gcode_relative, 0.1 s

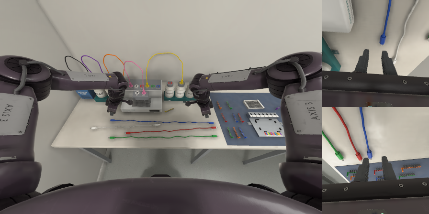R 532 -297 84, -1 -43 -90, 100 -3 0, 26. L 549 325 83, 1 42 -91, -100 3 0, 26. Base. Head 0 52. Camera 138 3 673, 61 0 -79, 0 -100 0

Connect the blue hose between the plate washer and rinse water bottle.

T1 G91 G1 X-1.4 Y-2.0 Z0.0 A0.1 B-0.1 C0.0 S26.3
T2 G91 G1 X-1.4 Y-1.9 Z1.3 A0.1 B-0.1 C0.0 S26.2
M100 (base) -8.4 -5.6 -0.1
